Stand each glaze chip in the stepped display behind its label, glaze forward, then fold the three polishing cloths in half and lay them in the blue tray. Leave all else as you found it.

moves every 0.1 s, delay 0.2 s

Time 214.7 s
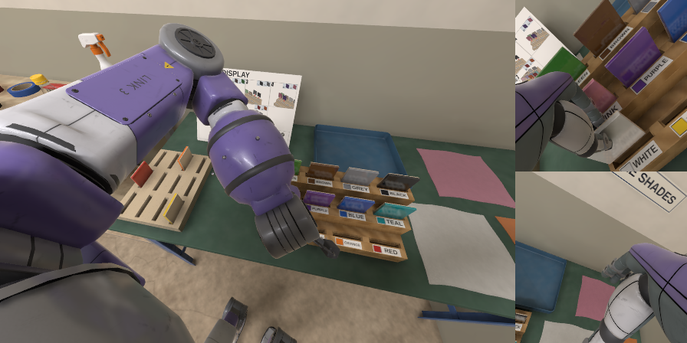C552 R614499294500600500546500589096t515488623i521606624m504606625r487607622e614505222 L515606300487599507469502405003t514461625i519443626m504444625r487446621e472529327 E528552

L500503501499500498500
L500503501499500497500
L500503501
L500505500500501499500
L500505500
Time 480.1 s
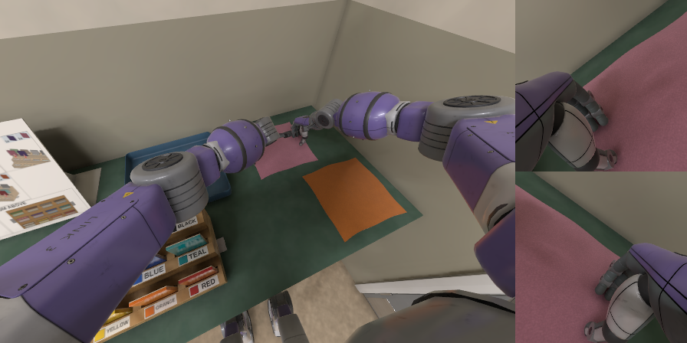C555 R543630387500600500463500593037t515520624i521573625m504573625r487573621e585547307 L499630369500600501537501407033t514479624i521431625m504430625r488434622e466559287 E485555

R501505500499500500500t501515498i500494500m500497500
Rt501513498r500499500 L499505500
R501506499t501506499m500496500r500497500
Rt499488502i500503501m500502501r500504500
Ri500504501
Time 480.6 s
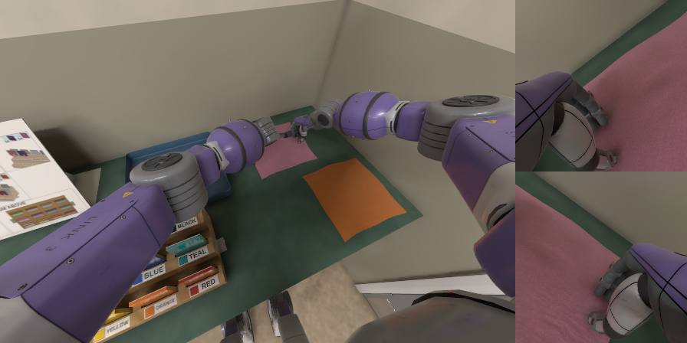C555 R543630388500600500463500593022t516533622i521570625m504571625r487569621e584547308 L499630369500600501537501407033t514479624i521431625m504430625r488434622e466559287 E485555

Ri500505501
Rt500494501i500505501m500502501
Rt500494501m500502501
Rt500494501i500506500
Rt500493501m500502501
Ri500506500
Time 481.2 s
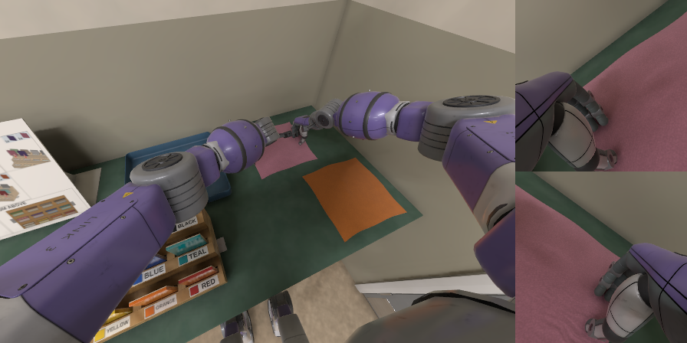C555 R543630388500600501463499593032t515524624i521571625m504572625r487573621e585547308 L499630369500600501537501407033t514479624i521431625m504430625r488434622e466559287 E485555

R501506499500500500500t500499501i500499501m500499501r500498500 Lt501497500
Rt500507500i500490500m500493500r500492500 Lt502492499i500503499m500501500
Rt500510500i500488500m500489500r500488500 Lt502487498i500505499m500502500
Rt500505500m500494500r500493500 Lt502484497i500507498m500503499
Rt500500499i500494500m500502500r500495500 L499504501m500504499r500501500
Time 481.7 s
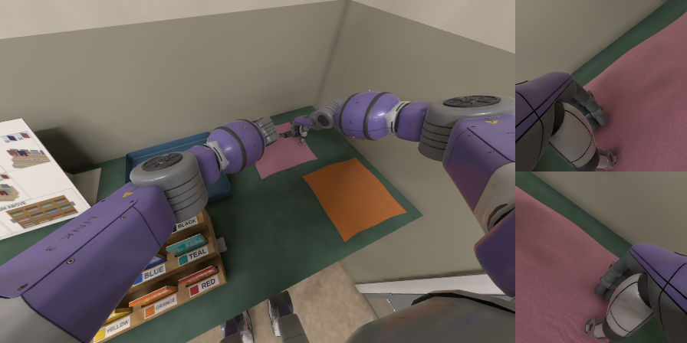C555 R543630388500600501463499593031t515524625i521570626m504570626r487568622e585547308 L499630369500600501537501407032t514478624i521431625m504430625r488434622e466559287 E485555

R501506500t501506498i500498499m500499499r500496500 Lt501492498i500504499m500505499r500502500
R501505500t501512497i500496498m500497499 L500504500i500503500r500503500
Rt502518496i500493498m500494499 L500504499t500498500i500503500m500504500
R500500501t501518496 L500500500500500500500t499506504i500498502m500497502r500503500
Li500500501
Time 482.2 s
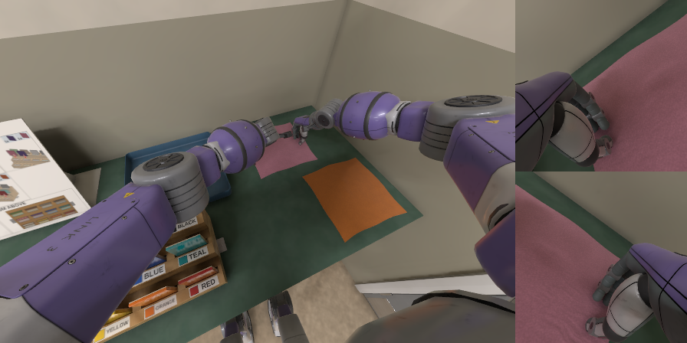C555 R543630387500600500463500593020t515527624i521561624m504563625r487559622e585547307 L498631370500600501537501407011t516462621i521438624m504433624r488437622e466559287 E485555

Ri500498499m500497499r500498500 Lt499504502i500501501m500496501
Rt500503500i500498500 Lt500499500i500501500m500502500r500502500
Ri500498500m500498500r500498500 Lt500493498i500504499m500505500
R500501500r500498500 Lt501489496i500507498m500506499
Ri500498499m500498500r500497500 Lt501487495i500507497m500506498r500501500
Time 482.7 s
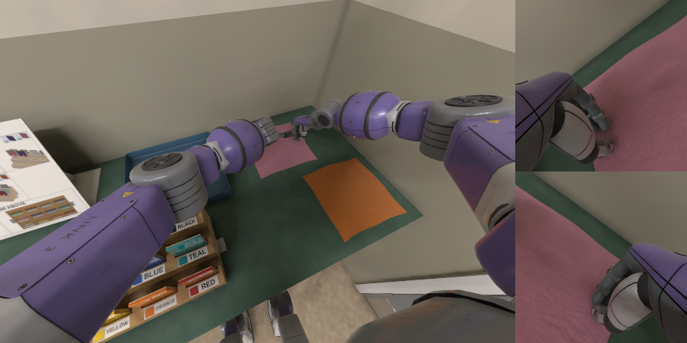C555 R543630387500600500463499593000t516543621i521556624m504559624r487557622e585547307 L498630369500600502537502407014t516465624i521439625m504432625r488440622e465559286 E485555

R500497499t500499501i500499500m500499500 L501498499499500500500t501490496i500506498m500506498r500501500
R501494498t499487503i500508501m500505501r500508500 L501493498t500495498i500503499m500503499
R501495499t499482503i500513502m500511502r500512500 Lt500504501i500497501m500497501r500496500
Rt500479502i500518501m500516501r500516500 L500499499t499519504i500487502m500488502r500487500
Rt500482501i500516501m500515501r500516500 L500500500t499528504i500481502m500484502r500482500
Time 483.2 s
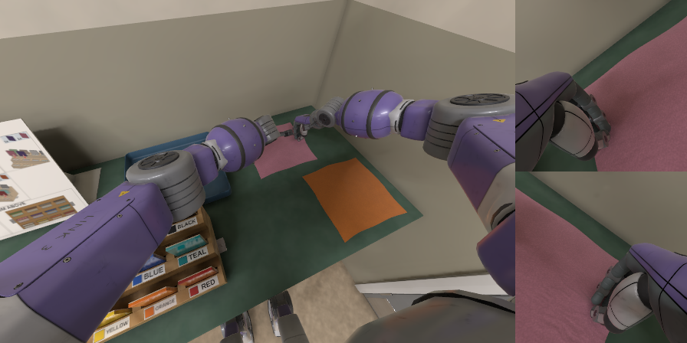C555 R544628387500600501463499593007t515537623i521559624m504560624r487559622e586546307 L499628369499600501537501407000t516454620i521444623m504440623r488441622e464559287 E485555

Rt500489500m500510500 Lt499525503i500482501m500487501
Rr500507500 Lr500492500
hold
hold
hold
